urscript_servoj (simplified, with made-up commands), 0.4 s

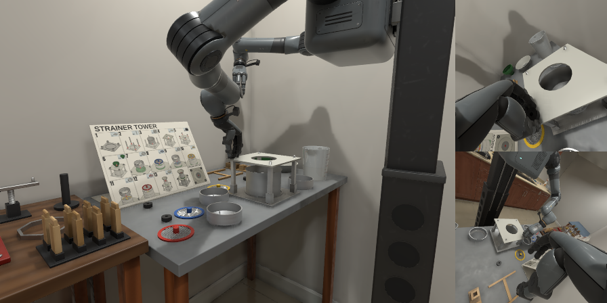R joints 67 58 -53 62 118 -102 -96, 600 -301 404, 0 0 -100, -47 88 0, 63, tips 17 7 124, 27 86 125, 6 86 125, -13 40 67. L joints 33 44 -67 109 59 -47 -22, 430 8 157, 0 3 -100, -9 100 3, 21, tips 18 -29 123, 25 -67 124, 6 -65 124, -13 -40 61. Torso joints 853. Base. Camera -131 775 312, 60 -79 -15, -80 -61 0
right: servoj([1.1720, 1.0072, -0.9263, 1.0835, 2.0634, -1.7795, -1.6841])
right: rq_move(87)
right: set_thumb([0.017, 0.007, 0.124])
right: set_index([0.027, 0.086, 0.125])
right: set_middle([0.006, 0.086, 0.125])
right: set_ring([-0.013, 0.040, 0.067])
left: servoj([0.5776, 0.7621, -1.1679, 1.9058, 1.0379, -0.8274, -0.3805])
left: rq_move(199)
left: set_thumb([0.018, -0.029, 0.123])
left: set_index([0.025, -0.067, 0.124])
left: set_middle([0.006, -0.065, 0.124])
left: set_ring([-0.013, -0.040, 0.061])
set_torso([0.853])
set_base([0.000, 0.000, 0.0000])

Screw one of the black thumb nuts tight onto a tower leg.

right: servoj([1.1717, 1.0084, -0.9260, 1.0871, 2.0645, -1.7790, -1.6815])
right: rq_move(88)
right: set_index([0.027, 0.087, 0.125])
right: set_middle([0.006, 0.087, 0.125])
right: set_ring([-0.013, 0.040, 0.066])
left: servoj([0.8446, 0.6199, -1.2162, 1.6010, 1.6574, -1.1942, -1.3673])
left: rq_move(237)
left: set_thumb([0.018, -0.044, 0.119])
left: set_index([0.024, -0.057, 0.122])
left: set_middle([0.006, -0.057, 0.121])
left: set_ring([-0.013, -0.041, 0.058])
set_base([0.000, 0.000, 0.0003])
